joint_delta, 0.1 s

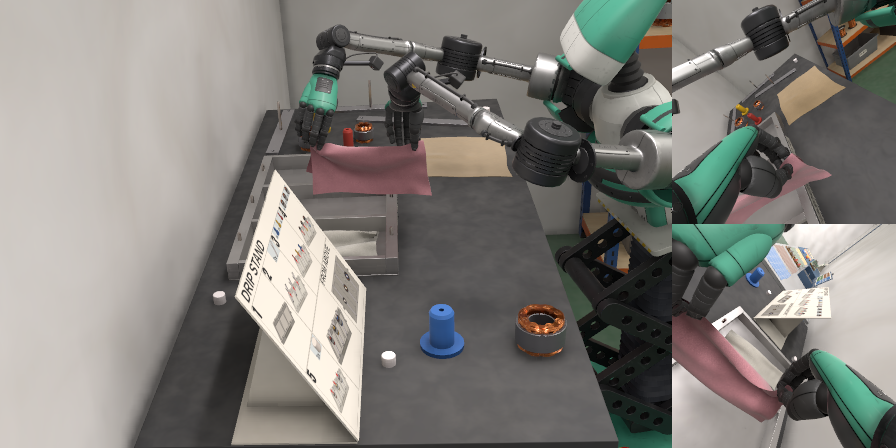R joints 118 27 -83 48 114 -75 -62, 709 -148 203, 26 -4 -96, 20 98 1, 0, tips 16 50 120, 19 61 126, 3 55 125, -12 52 122, -28 54 109. L joints 118 14 -82 73 123 -76 -42, 515 -96 187, 1 0 -100, 20 98 0, 0, tips 18 -48 120, 24 -61 126, 5 -60 125, -13 -53 122, -28 -55 109. Torso joints 143. Base. Camera 856 1466 845, -9 -88 -46, -99 14 -7

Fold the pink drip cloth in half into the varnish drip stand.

R500503500503500500500500t503519489i501478491m501493497r500500500l500500500 L501499500500500500502500t501478488i496521491m500509496r500499500l500500500 B529498500
